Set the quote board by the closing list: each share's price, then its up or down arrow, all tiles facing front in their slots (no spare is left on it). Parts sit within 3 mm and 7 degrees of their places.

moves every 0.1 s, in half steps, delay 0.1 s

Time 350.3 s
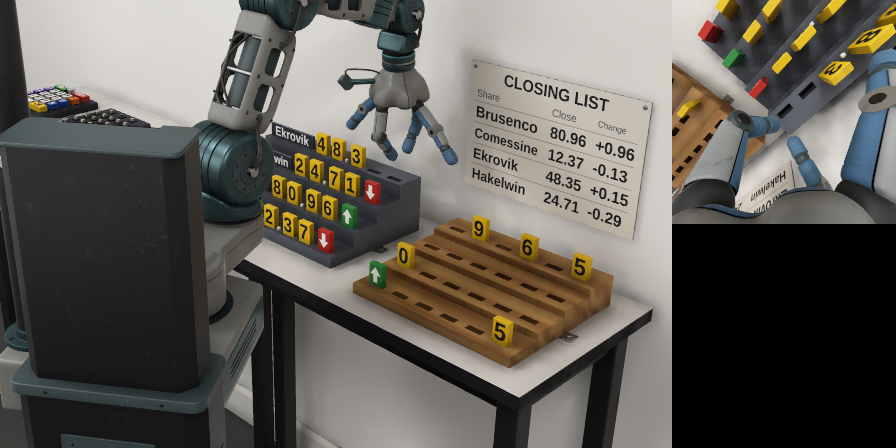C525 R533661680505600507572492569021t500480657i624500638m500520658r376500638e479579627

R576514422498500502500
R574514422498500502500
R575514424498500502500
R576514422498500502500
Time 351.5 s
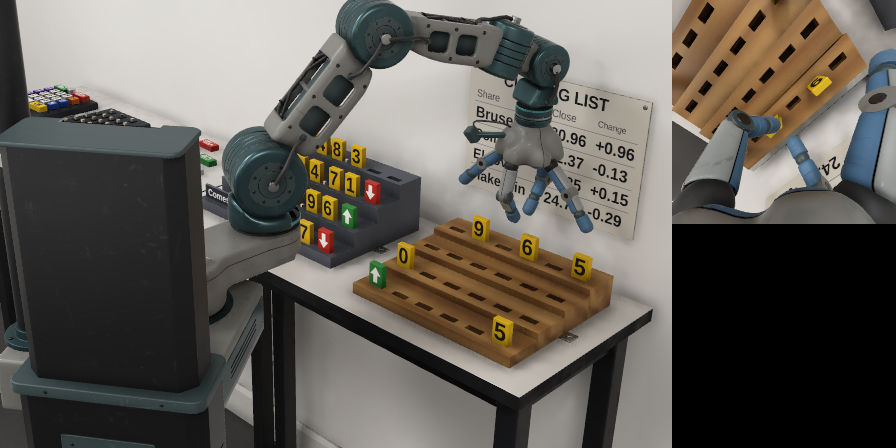C525 R582670630498600505572498570021t500480657i624500638m500520658r376500638e514587607

R575514424498500502500
R573516426
R561522439
R544526455500500500500
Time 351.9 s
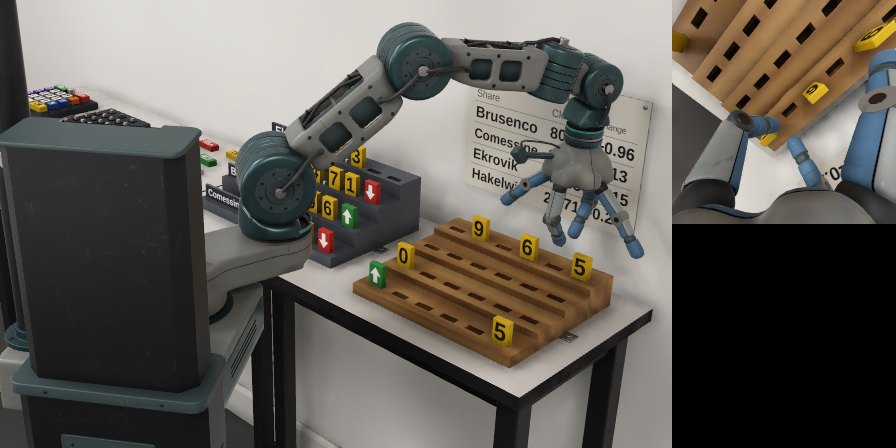C525 R597673614496600504572500570021t500480657i624500638m500520658r376500638e528596598

R522530477
R509534492
R500528500
R498520500
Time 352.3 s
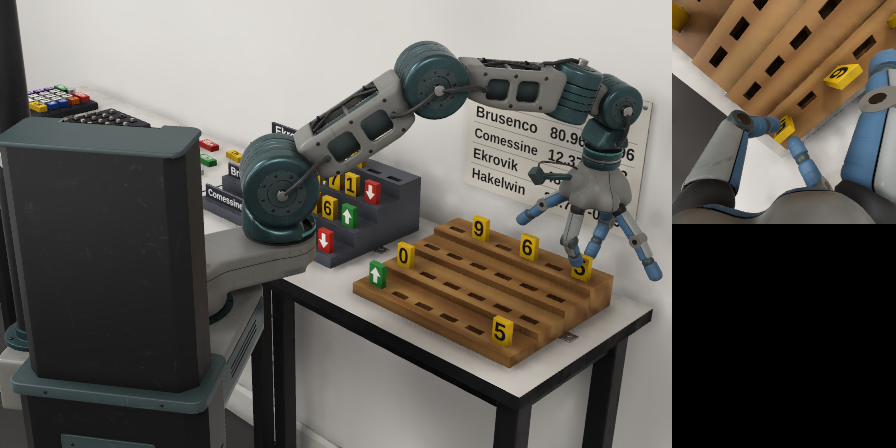C525 R602680609496600504572500570021t500480657i624500638m500520658r376500638e534602595

R500510500
R500504500
hold
hold
Rt500506500m500494500
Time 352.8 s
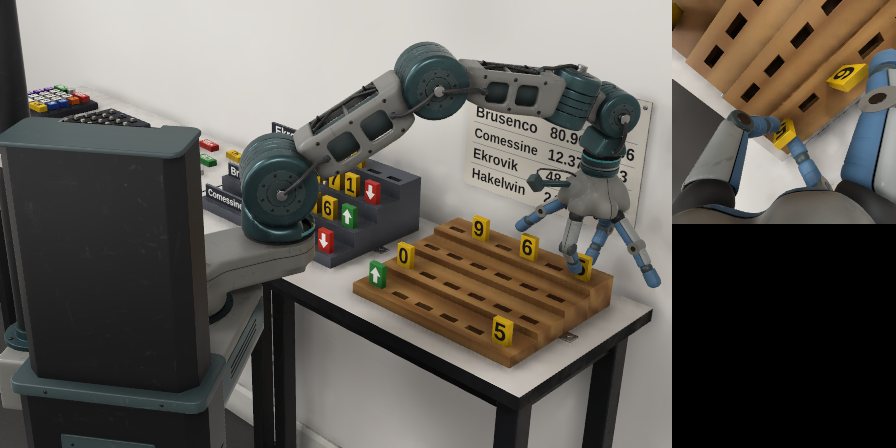C525 R602682609496600504572500570021t500480657i624500638m500520658r376500638e534603595

hold
Rm500494500
Rm500495499
Rm500495499
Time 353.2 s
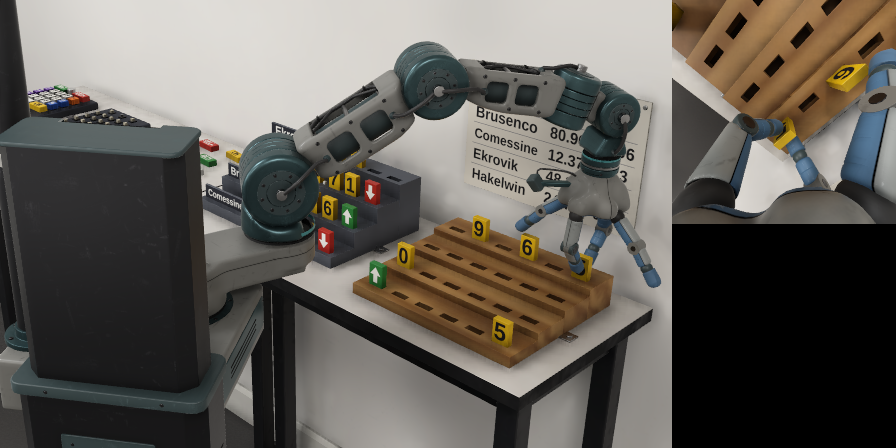C525 R602682609497600504572500570010t500485658i624500638m500514658r376500638e534603595

Rt500502500m500493498
Rt500503500m500493498
Rt500505500m500492498
Rt500506498m500492497
Rt500506497m500491496
